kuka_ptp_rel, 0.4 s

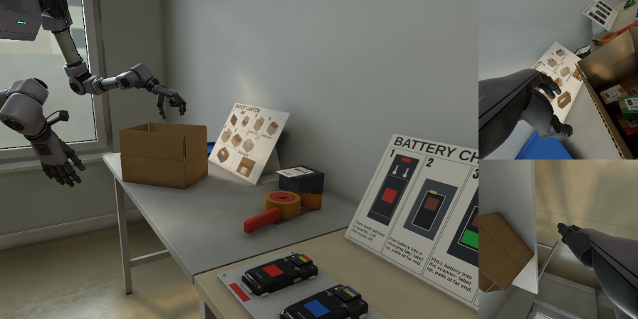R joints 17 2 82 48 -108 77, 443 -109 192, -36 92 -14, 13 -10 -99, 30, tips 56 104 74, 30 143 97, 5 154 102, -20 144 97, -44 122 85. L joints -12 25 113 4 -53 28, 463 407 233, 22 5 -98, -95 -21 -22, 66, tips 15 -6 124, 24 -87 125, 5 -87 125, -11 -40 66, -27 -38 59. Torso joints 646. Base. Camera 1283 -845 434, -36 89 -26, 93 38 1

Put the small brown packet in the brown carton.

L: PTP_REL {A1 -8.46, A2 9.47, A3 -5.91, A4 4.51, A5 7.07, A6 13.88}
L: GRIP(66.6)
